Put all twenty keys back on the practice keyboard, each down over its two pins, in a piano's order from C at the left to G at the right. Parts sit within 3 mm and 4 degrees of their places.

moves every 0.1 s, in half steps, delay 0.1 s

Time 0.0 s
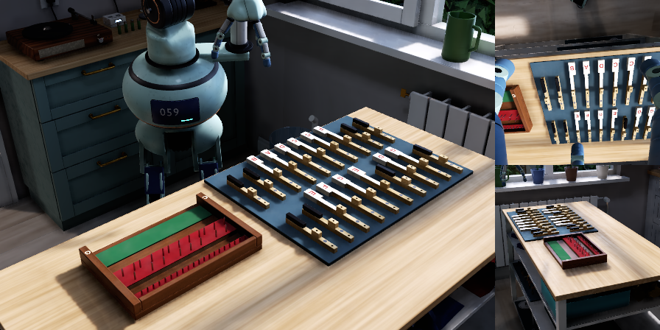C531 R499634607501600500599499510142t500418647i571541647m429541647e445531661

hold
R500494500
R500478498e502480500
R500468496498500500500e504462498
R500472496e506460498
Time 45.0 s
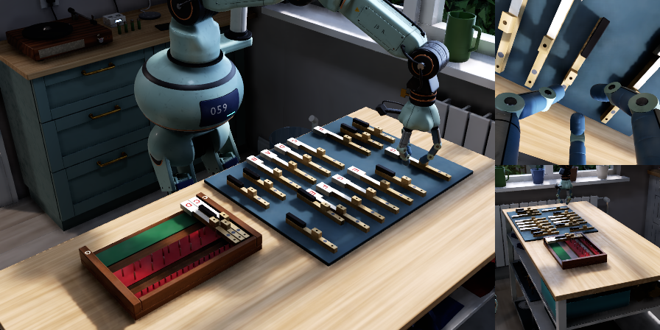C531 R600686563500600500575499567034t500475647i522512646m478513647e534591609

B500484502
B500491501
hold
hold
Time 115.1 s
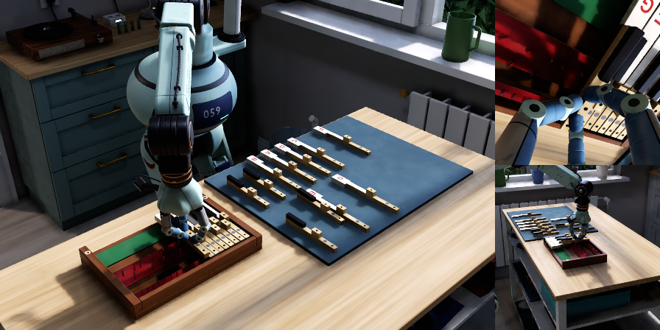C531 R468691493504599510578491562010t500498644i516507646m483508646e463596568

R500508500
R500508500500498500500
R498512500498498498500m509499497
R498514502496500496500
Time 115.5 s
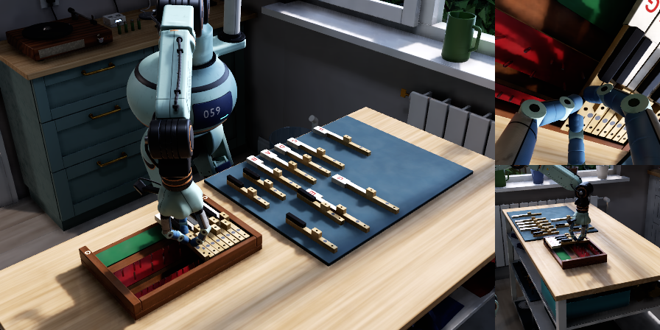C531 R467693493504599509577491563010t500498644i516507646m483508646e463597567

R498512504494502496500
R500508504494502496500
R500504502496502496500
hold
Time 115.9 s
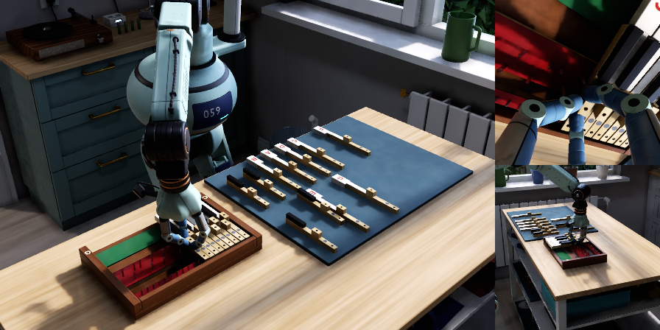C531 R467695494507600505578491562010t500498644i516507646m483508646e462594568

hold
hold
Ri496499499m504499499
Ri499500500m501500500
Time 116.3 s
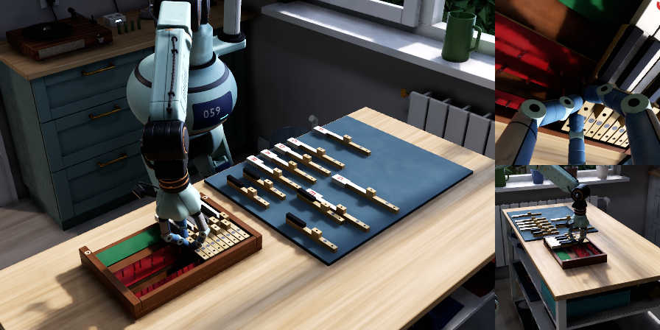C531 R467695494508600505578491562010t500498644i516507646m483509646e461594568

Rt500498500i502501500m498501500
Rt500495501i503502500m496502500
Rt500484502i507506500m493505500
Rt500483502i508507500m493506500
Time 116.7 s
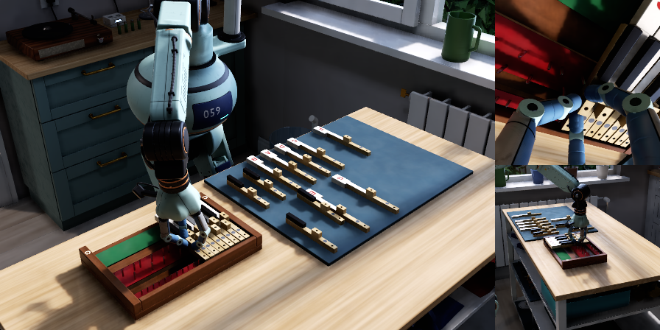C531 R467695494508600505578491562018t500492645i519508646m479510646e461594568

Rt500486501i509509500m497503500
Rt500486503i508510501m502499500
R500502500t500486504i508510502m505497500
R498500500t500485505i507510503
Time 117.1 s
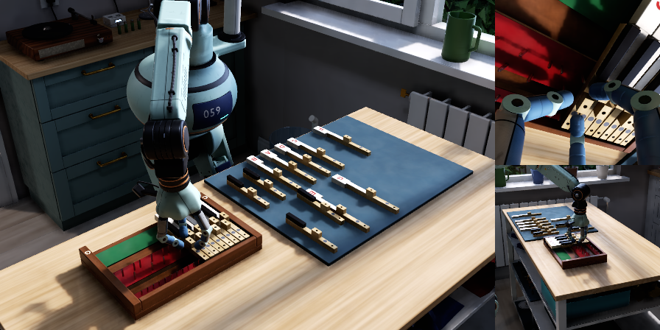C531 R467695494508600505578491562028t500485643i524510644m477512646e462594568

R498492500t500488504i500504502m501500500
R498478500t500490503i498503502
R513464517t500499500i497501501
R533458547t500502500i499501500m501500500
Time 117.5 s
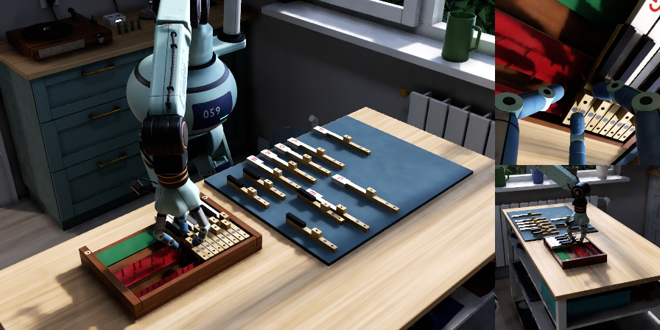C531 R468690495508600505578491562036t500474646i524514646m479512646e462589569

R549466572500498502500t500505499i496498498m506497498
R558478585498498504500t500501500i498499500m502499500
R561490589498498504500t500499500m499501500
R561496591
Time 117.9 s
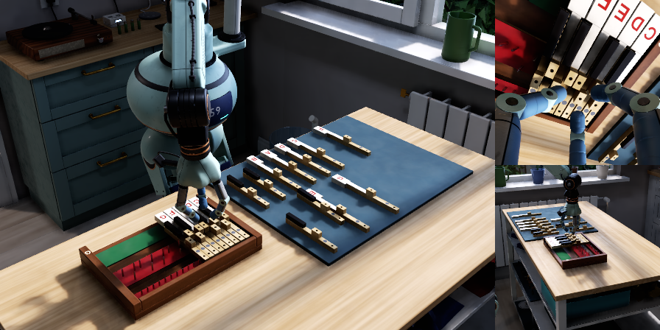C531 R480685512506600503578493563031t500477646i522513646m481511646e470570579

R561500591500498502500
R561500589500498502500
R561500589500498502500
R561500589500498502500
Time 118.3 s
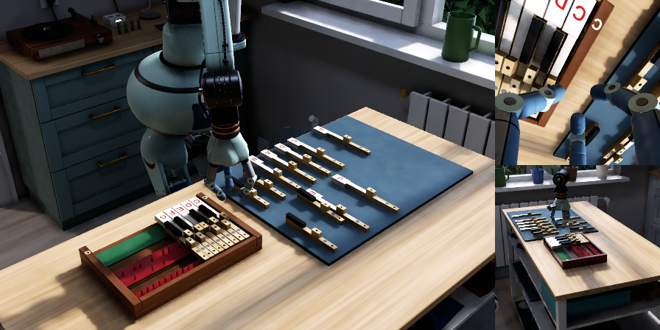C531 R494685532504600502577495564033t500475646i522513646m479513646e478559588

R559498589500498502500
R561498589500498502500
R561500589500498502500
R561500591500498502500
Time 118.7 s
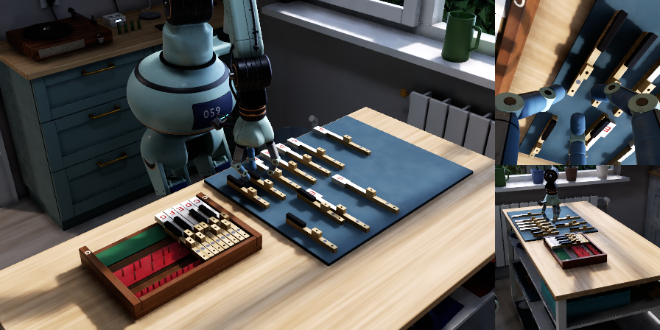C531 R507685551502600501576498565034t500475646i522513646m479513646e487552597

R561500591500498502500
R561504589500496502500
R560512585500496502500
R556526580500498502500
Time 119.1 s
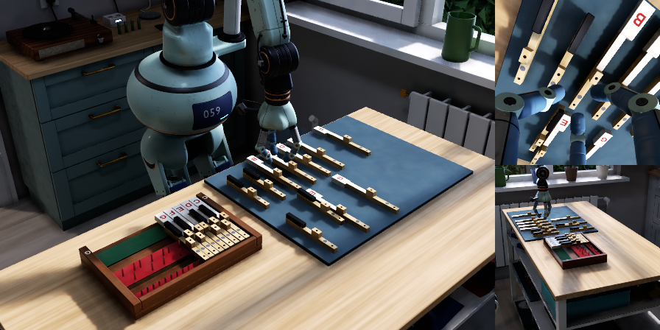C531 R521686570500600500575500567034t500475646i522513646m479513646e495549606

R542534561
R523536536
R509528515
R502512502
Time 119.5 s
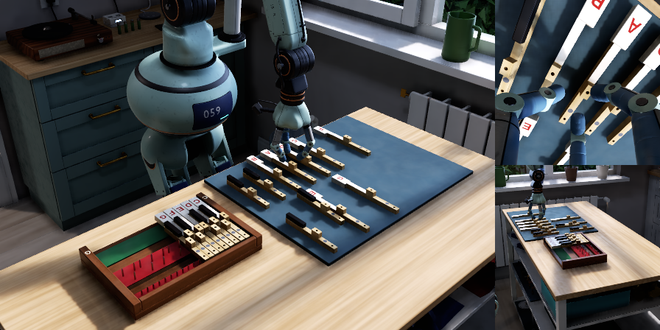C531 R527693579500600500574500567034t500475646i522513646m479513646e502553607

hold
hold
R498504500
R498510500
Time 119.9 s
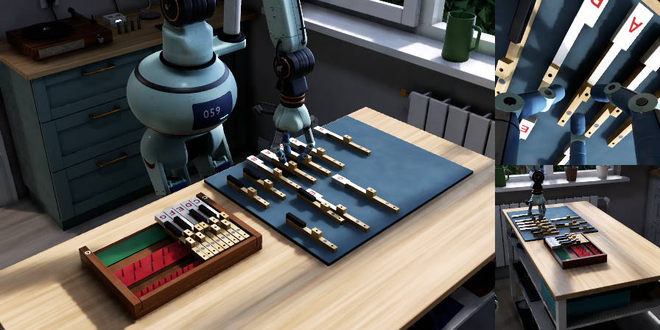C531 R527694579500600500574500567034t500475646i522513646m479513646e502553607

R498516502
R498520502t500504500i496498500m503498500
R498524502
R500522500t500504500i496497500
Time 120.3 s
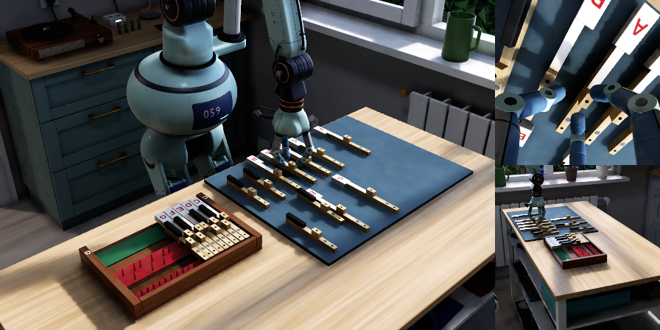C531 R526698580500600500574500567031t500477646i520512646m480512646e503555606

R500514500t500504500i496497500m503498500
R500508500t500504500i496497500m503498500
Rt500504500i500501500m501499500
Rt500504500m499501500
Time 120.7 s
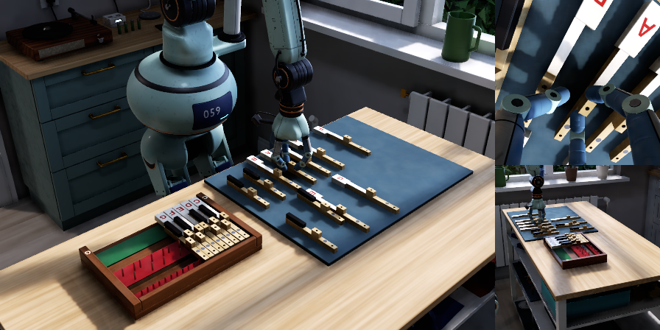C531 R526700580500600500574500567023t500482646i517509647m482510647e505557604

Rt500504500
Rt500504500i500501500
Rt500504500
Rt500504500
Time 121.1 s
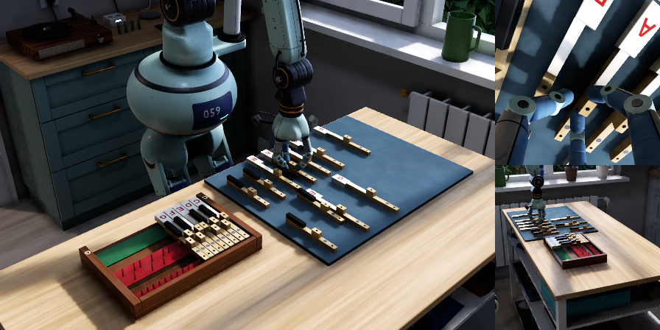C531 R526700580500600500574500567022t500487646i518511647m481511647e505557604

Rt500504500
Rt500504500
Rt500504500
Rt500504500
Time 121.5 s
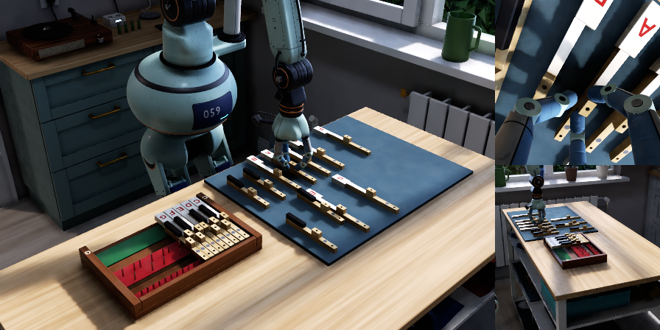C531 R526700580500600500574500567019t500491646i518511647m481511647e505557604

Rt500500499i498499499m501499500
Rt500503498i493496497m506497498
Rt500502500i495497500m504498500
Rt500499501i499500500m501500500
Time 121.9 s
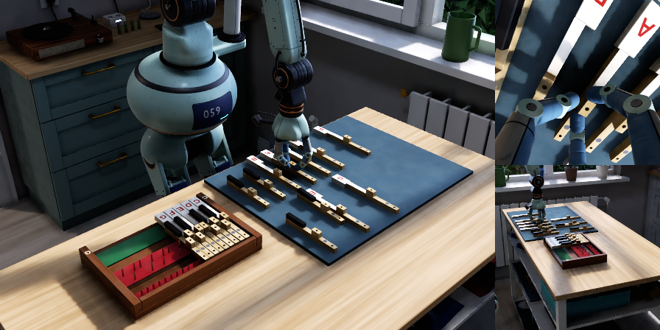C531 R526700580500600500574500567014t500495645i517509646m482510646e505557604

Rt500501499i496498498m505498498
Rt500503498i493497496m508496496
hold
Rt500503499i492497497m508497497
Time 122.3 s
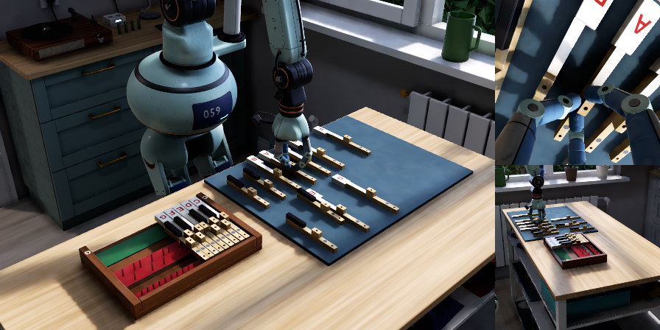C531 R526700580500600500574500567011t500496644i516507646m482508646e505557604

hold
R500498500
R500492500m508498497
R500480500
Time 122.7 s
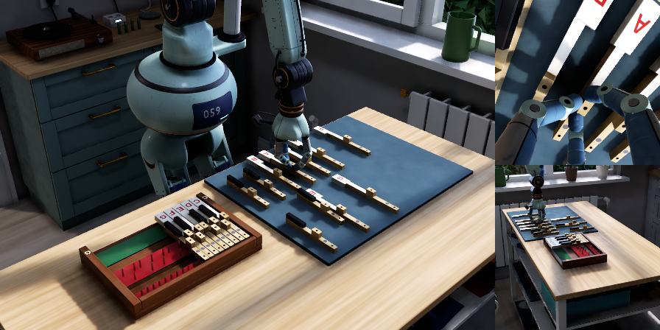C531 R526700580500600500574500567010t500497644i516507646m482508646e505557604

R496464496
R489442487
R478430470
R460446447502502500500
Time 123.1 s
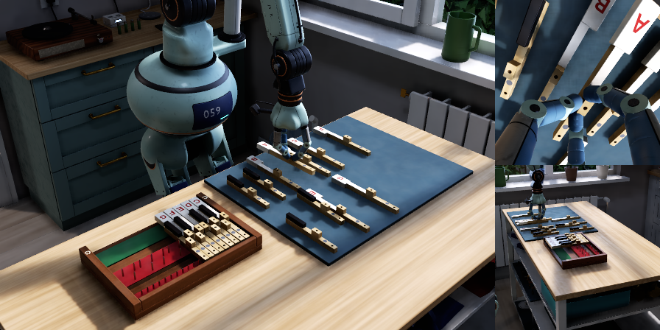C531 R524688577500600500574500567010t500497644i516507646m483508646e498549608

R445466428504502500500i492499497
R440484419504500500500
R438494417504500500500
R438500419
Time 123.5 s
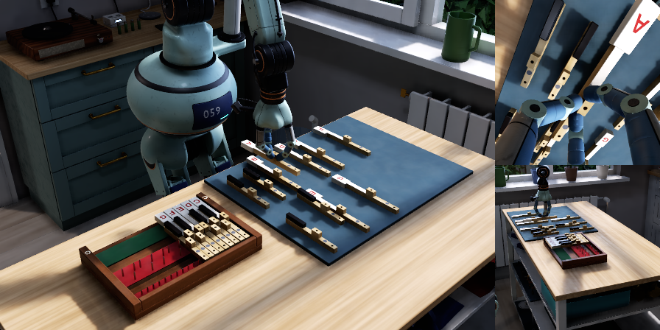C531 R511684560501600503575498566010t500497644i516507646m483508646e489549602

R436500417502500500500
R438500417502500498500
R438502417502500498500
R438502417502500500500
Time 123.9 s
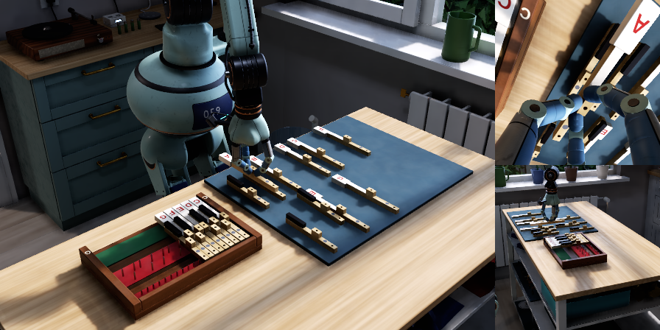C531 R497684542502600505575495566010t500497644i516507646m483508646e481555593

R438500417
R438500417502500500500
R438500419502500500500
R436502419502500500500
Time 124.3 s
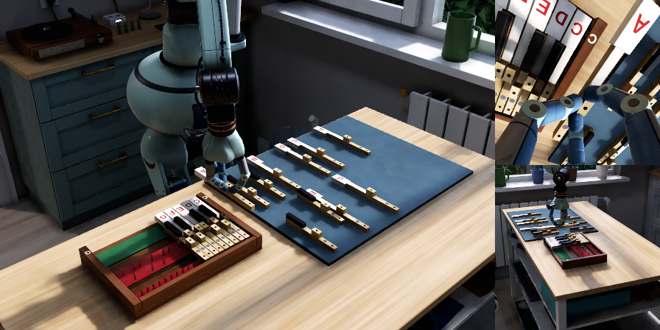C531 R484683524502600508575493566010t500497644i516507646m483508646e473563584

R436502417502500500500
R438502419502502500500
R438502419502502500500
R442506421502500500500
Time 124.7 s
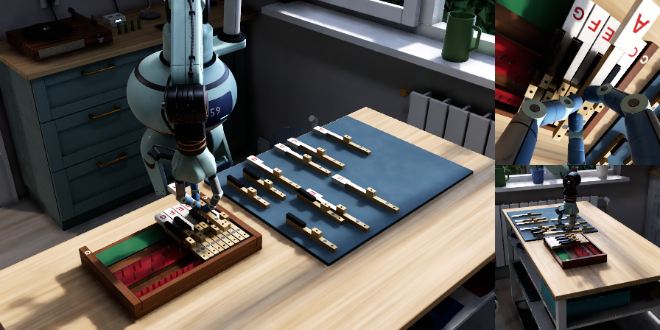C531 R470684507502599510575492565010t500497644i516507646m483508646e465577575

R447510430
R465514453500500500500
R484514477
R493508489
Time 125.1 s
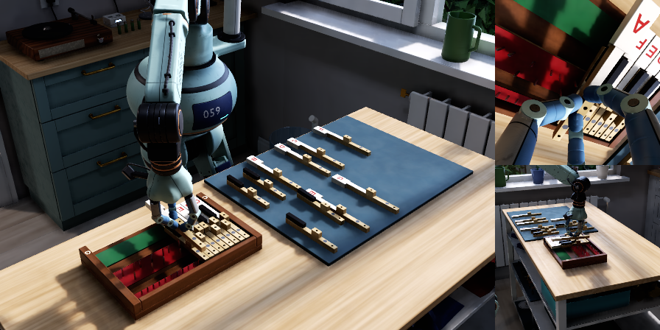C531 R462686496503599512575490565010t500497644i516507646m483508646e461589569

Ri491499497
R500502498
hold
hold
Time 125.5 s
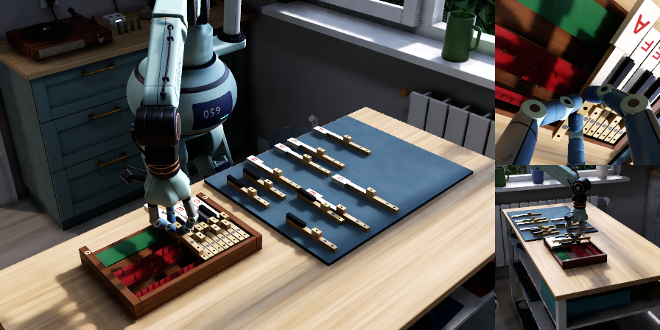C531 R461687495502599511575491565010t500497644i516507646m482507646e460591569

hold
R500504502
R500508502502502500500
R500512502
R500514500
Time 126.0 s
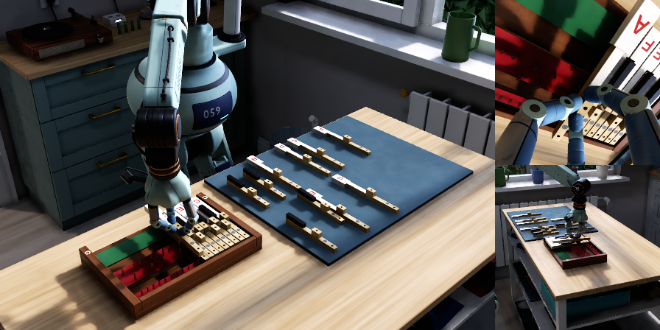C531 R461688496502599512576491565010t500497644i516507646m482507646e460593568

R500514500
R500512500
R500510500
R500508500
